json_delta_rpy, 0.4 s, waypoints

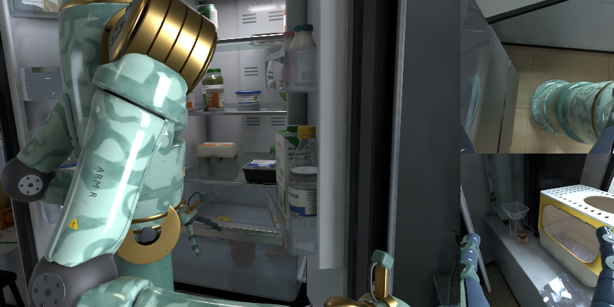R 261 -319 286, 99 15 -7, 16 -98 12, 83, tips 0 -50 96, 0 49 97. L 164 121 190, 50 -45 -74, -68 -73 -2, 83, tips 0 60 90, 0 -60 90. Camera -85 -578 535, 39 90 -20, 91 -41 -4

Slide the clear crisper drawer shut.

{"right": {"position": {"x": 0.4, "y": 0.9, "z": 0.2}, "rotation": {"roll": -0.1, "pitch": 0.1, "yaw": 0.0}}, "left": {"position": {"x": 21.3, "y": 23.3, "z": -20.0}, "rotation": {"roll": 0.0, "pitch": 0.0, "yaw": -0.1}, "thumb": {"thumb_x": 0.0, "thumb_y": -0.1, "thumb_z": -0.3}, "index": {"index_x": 0.0, "index_y": -0.2, "index_z": 0.0}}}
